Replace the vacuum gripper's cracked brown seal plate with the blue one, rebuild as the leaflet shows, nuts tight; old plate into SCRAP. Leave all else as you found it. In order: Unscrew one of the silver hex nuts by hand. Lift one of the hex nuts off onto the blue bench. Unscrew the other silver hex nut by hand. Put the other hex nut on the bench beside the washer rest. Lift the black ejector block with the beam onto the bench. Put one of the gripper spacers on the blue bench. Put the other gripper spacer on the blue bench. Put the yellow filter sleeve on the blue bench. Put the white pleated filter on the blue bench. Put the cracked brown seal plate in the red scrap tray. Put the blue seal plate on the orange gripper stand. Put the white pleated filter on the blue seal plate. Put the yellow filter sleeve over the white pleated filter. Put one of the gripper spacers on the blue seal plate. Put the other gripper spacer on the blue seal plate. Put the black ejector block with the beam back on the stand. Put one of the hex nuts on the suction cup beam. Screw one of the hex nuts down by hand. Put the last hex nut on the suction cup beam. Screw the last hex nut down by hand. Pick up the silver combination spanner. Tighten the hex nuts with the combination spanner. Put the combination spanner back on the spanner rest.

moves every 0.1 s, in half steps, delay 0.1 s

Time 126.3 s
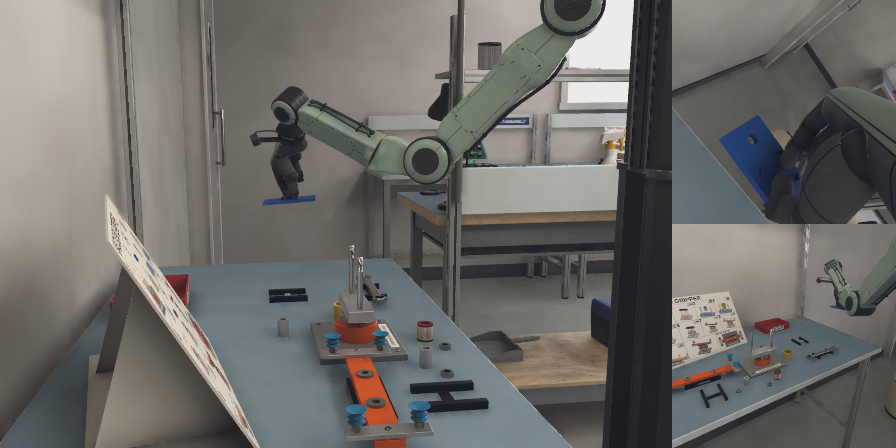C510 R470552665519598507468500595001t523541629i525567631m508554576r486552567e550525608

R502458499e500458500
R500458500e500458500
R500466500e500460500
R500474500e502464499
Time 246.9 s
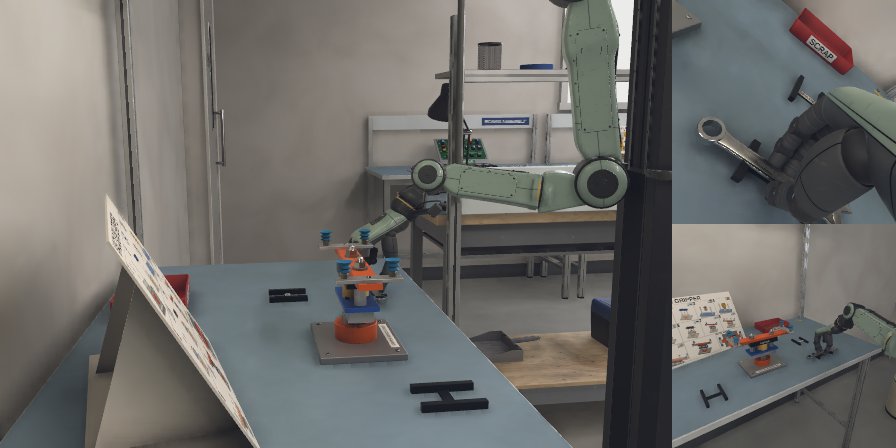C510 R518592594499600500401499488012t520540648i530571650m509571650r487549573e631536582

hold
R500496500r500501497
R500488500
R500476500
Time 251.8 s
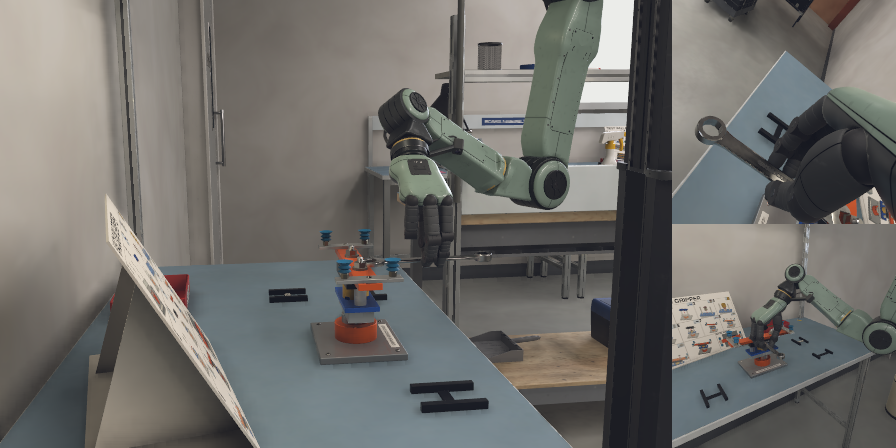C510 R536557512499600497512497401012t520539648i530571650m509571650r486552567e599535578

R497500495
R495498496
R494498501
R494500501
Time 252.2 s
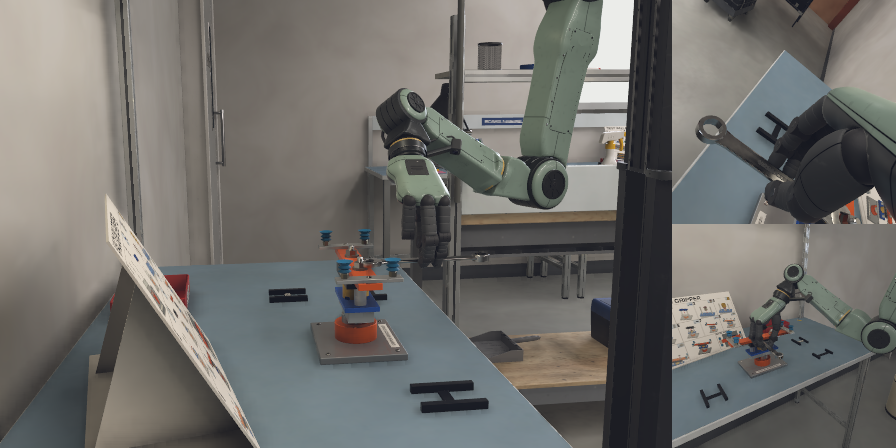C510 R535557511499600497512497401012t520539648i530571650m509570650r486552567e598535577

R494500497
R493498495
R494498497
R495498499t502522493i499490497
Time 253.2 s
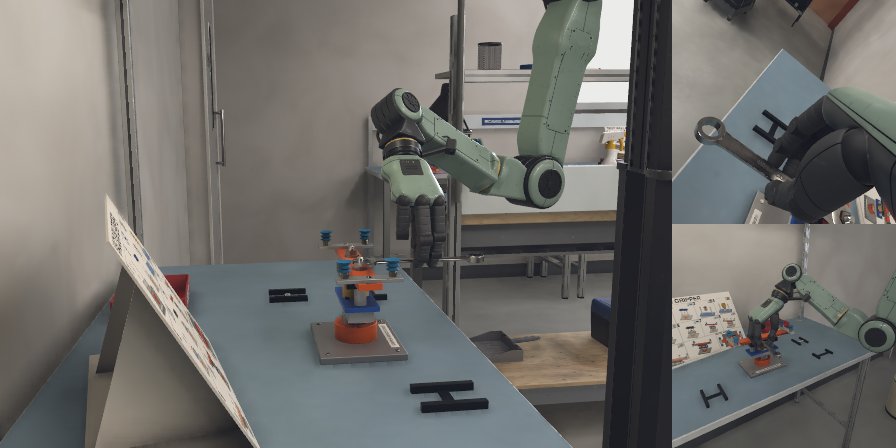C510 R533557511499600497512497401012t520540648i531571650m509571650r486552567e596535577

R496500498501502502500
R497500490500510500500
R500498484500516500500
R502498483498520501500
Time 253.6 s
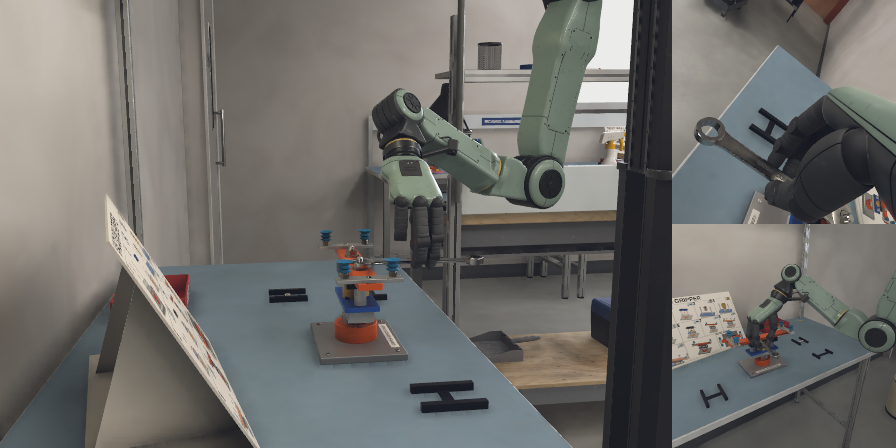C510 R532558509499600497507497400012t520539648i531570650m509570650r486552567e596535576

R501498481498522501500
R499500478500522500500
R499500478500522500500
R498498476498522501500
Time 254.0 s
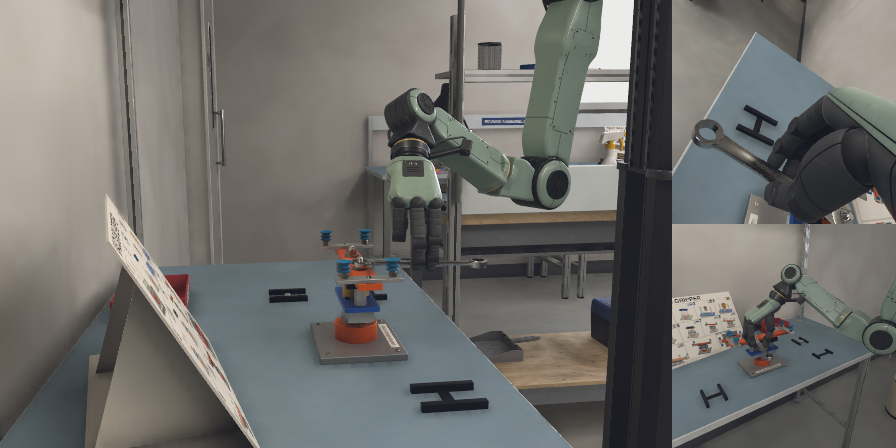C510 R533558506499600498490497400012t520539649i531569650m509570649r486552567e599535577

R497498479499520503500
R498498485499512503500
hold
Rt503524492i498492497m498491496
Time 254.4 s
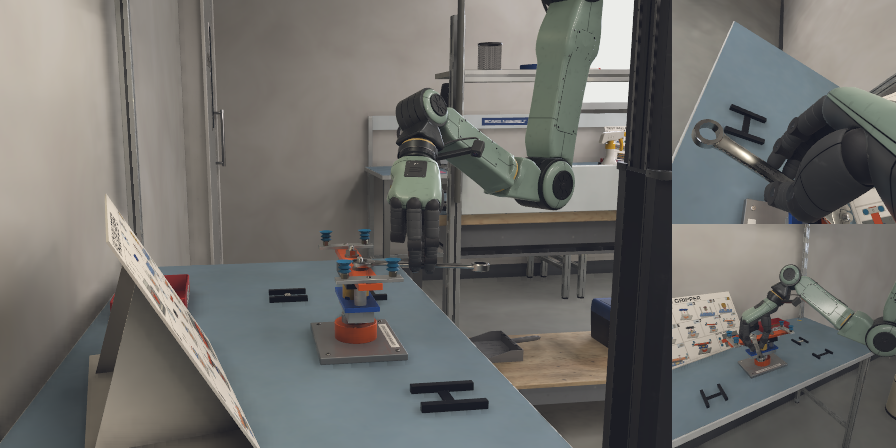C510 R532557503497600498479497402012t520538649i531569650m509570649r486552567e601536577

hold
hold
R499498503500492500500
R502500511500486500500
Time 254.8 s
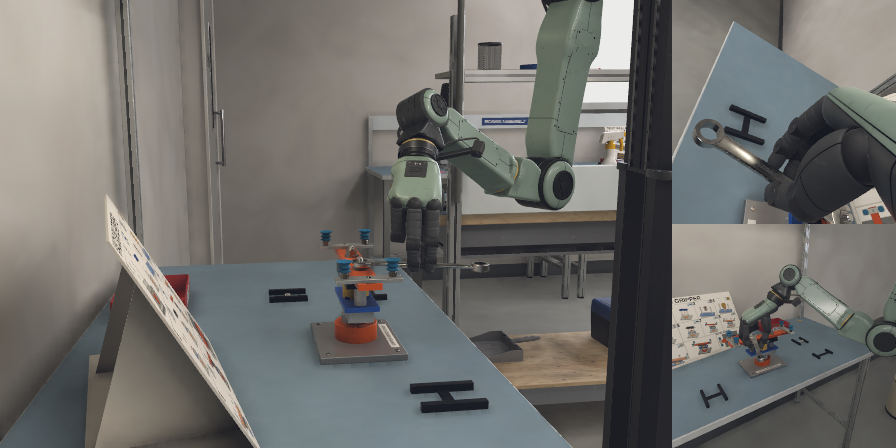C510 R532557503497600498480497402012t520539649i530569650m507570650r486552567e601536577

R509500511500486500500
R514500508500492500500
R512498505500496500500
hold
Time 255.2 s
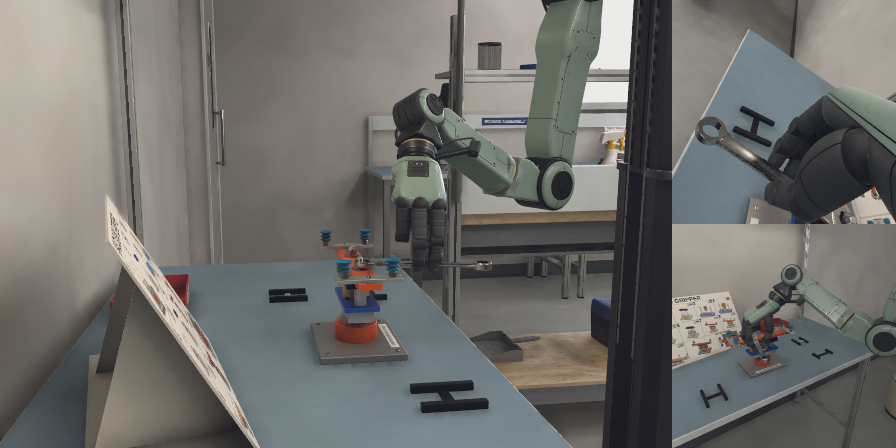C510 R534558505497600497488497401012t520539649i531571650m507571650r486552567e601536578

hold
hold
R507500500
R518498503
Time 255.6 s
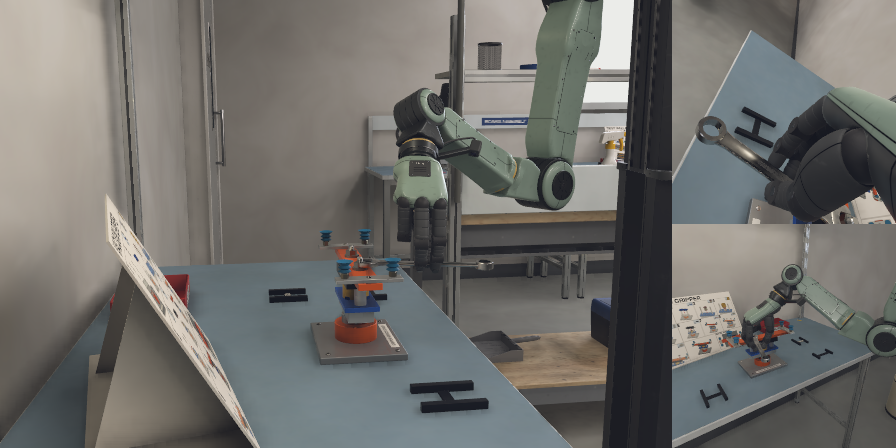C510 R535558505498600497488497401012t520539649i531571650m507571650r486552567e602536578

R523496503
R522494501
R512490500
R503486501
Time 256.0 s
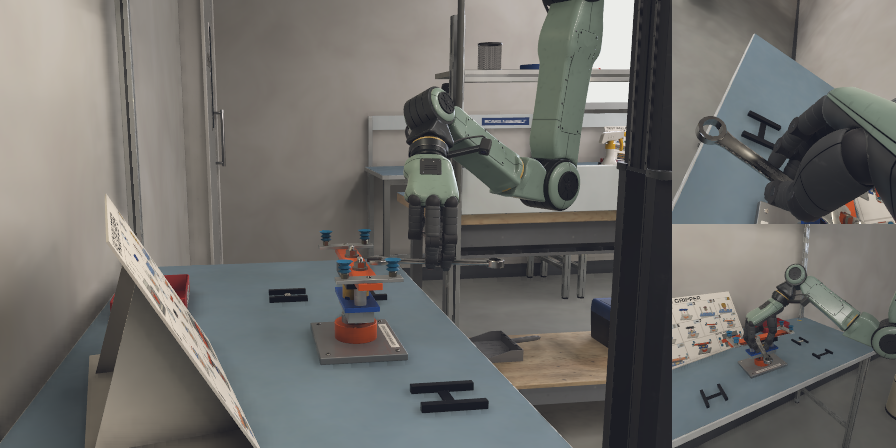C510 R539557505497600497488497401012t520539649i531571650m507571650r486552567e605536579

R496474500499504498500
R490464499499512498500
R483468498500522500500
R474476499500530500500
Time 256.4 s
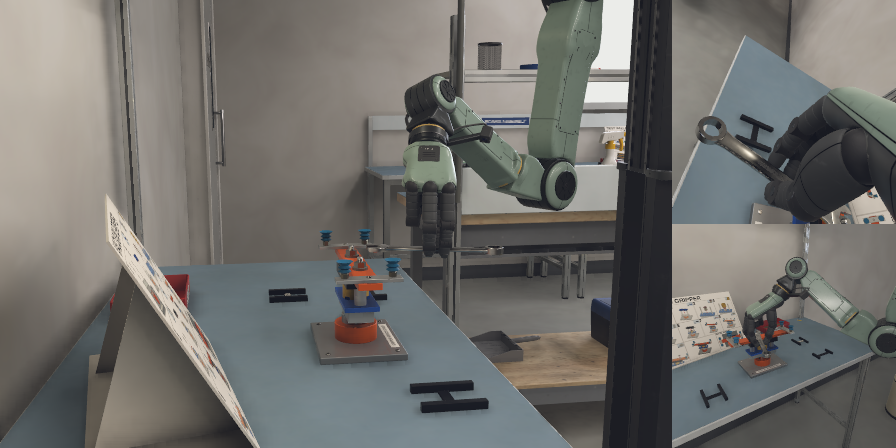C510 R538551505498600497482497402012t520540649i531571650m507571650r486552567e603536578

R471486498500534500500
R469494499500536500500
R469496499501536502500
R471496498501534502500
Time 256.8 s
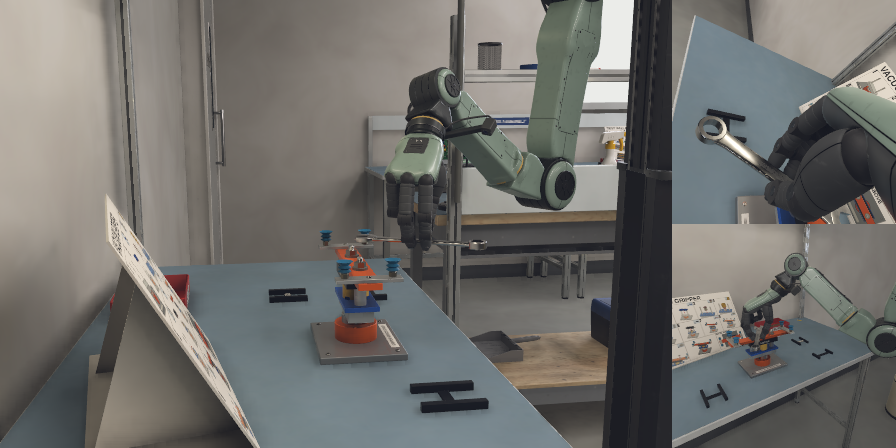C510 R531548505498600498457497410012t520540649i531571650m507571650r486552567e602536577

R471496498501534502500
R469496499500536500500t502522492i498489496
R469496499500536500500
R471496498501534502500
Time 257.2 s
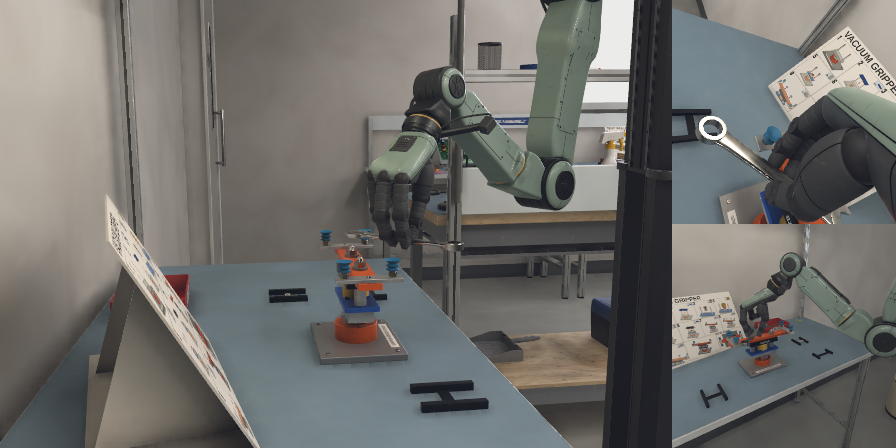C510 R524548505498600499434497425012t520540649i530571650m507571650r486552567e601536576

R471496498501534502500
R471498498501536502500
R469498499501536502500
R468496497501534502500
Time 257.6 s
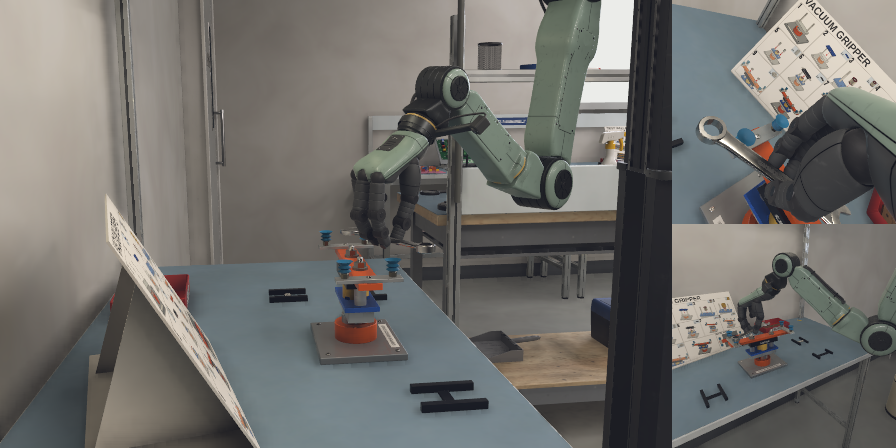C510 R518547504497600500416498445012t520540648i530571650m507571650r486552567e599535573

R470496496500534500500
R471496498500536500500
R471496498501536502500
R469496499501534502500
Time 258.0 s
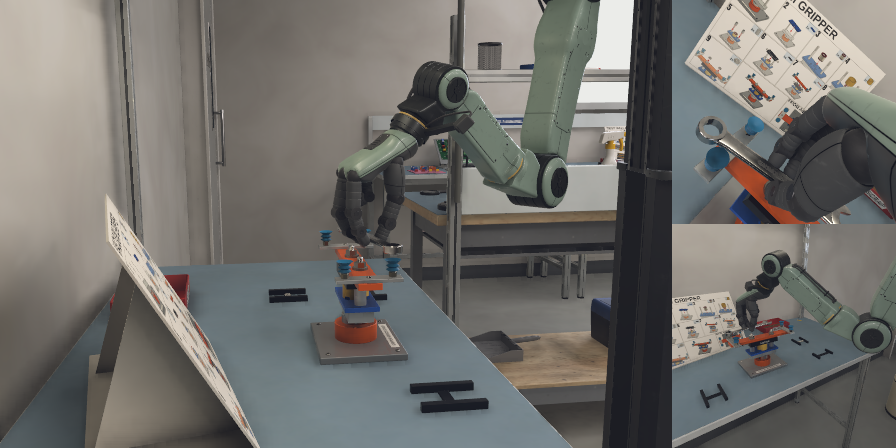C510 R511547504497600501405498470012t520540648i530571650m507571650r486552567e595534568

R469496499501534502500t501522492
R469496499501536502500
R471498498500536500500
R470496496500534500500
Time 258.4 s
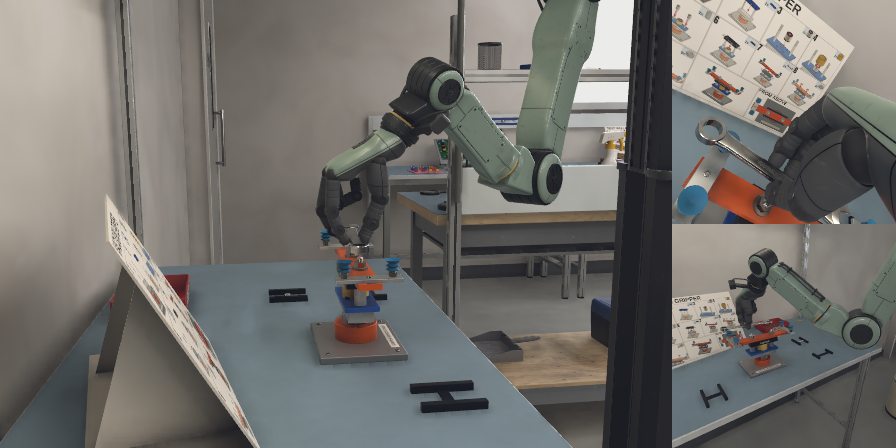C510 R504546503497600501400497497012t519540648i530571650m507571650r486552567e591531562

R471496498501534502500
R469496499501536502500
R469500499500536500500
R469504499500534500500
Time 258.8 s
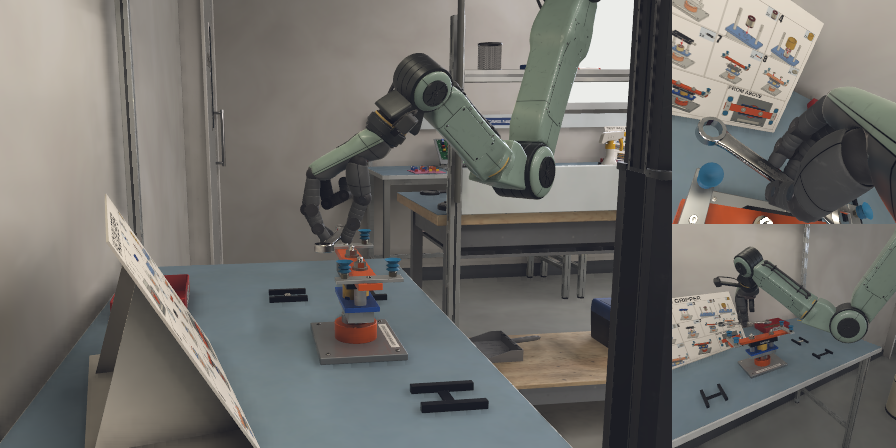C510 R497546503497600502403497524012t519540648i530571650m507571650r486552567e585527555

R471514498500534500500
R474524499502532499500
R481534499503522501500
R488538500501512502500
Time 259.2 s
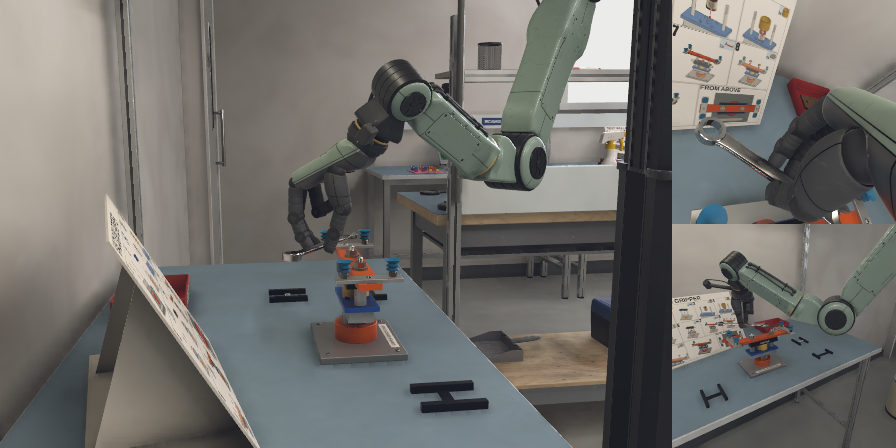C510 R491550503499600503412497547012t519540648i530571650m507571650r486552567e579523549

R496532500498506501500
R498520501
R500510500
hold
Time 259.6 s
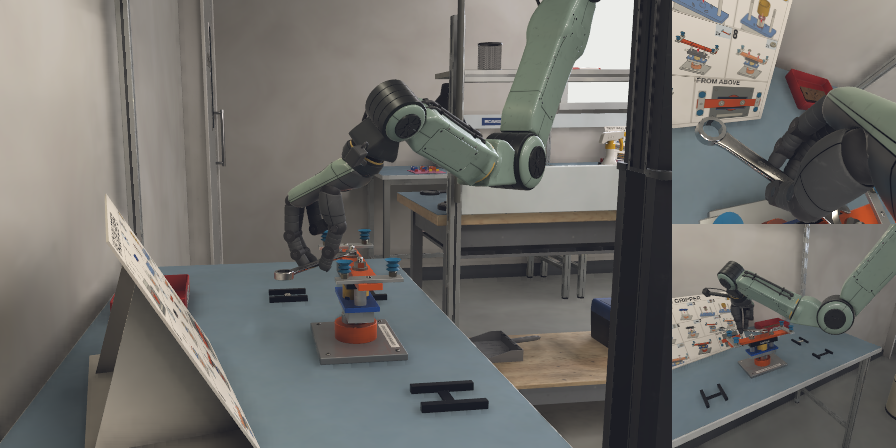C510 R490557503498600503414497551012t519540648i530571650m507571650r486552567e578522548

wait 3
R501498502
hold
R501498502
hold
hold
R502500503
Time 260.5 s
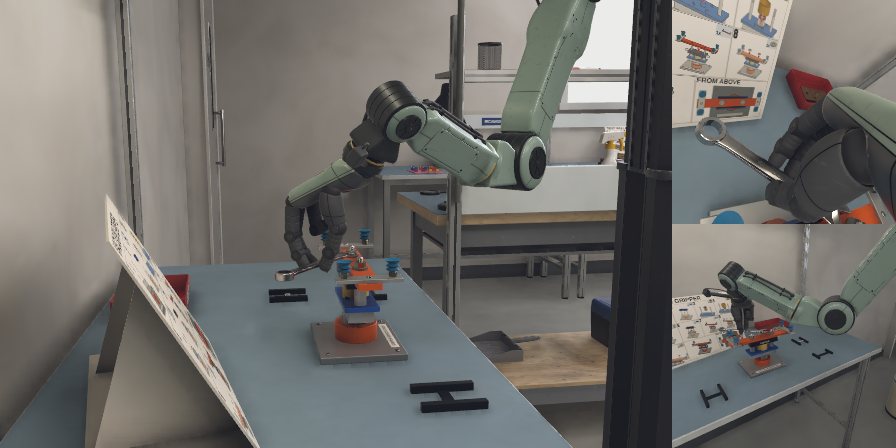C510 R490557503498600503414497550012t519540648i530571650m507571650r486552567e578523549

R502502508503502501500
R503502510
R502502508
R504500507
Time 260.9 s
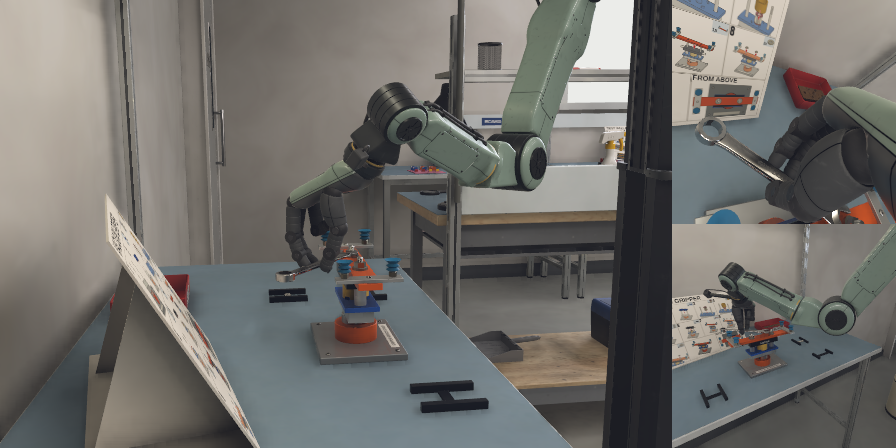C510 R491557504498600504414496551012t519540648i530571650m507571650r486552567e579523549

R507498505
R503498505
R499500505
R501500506
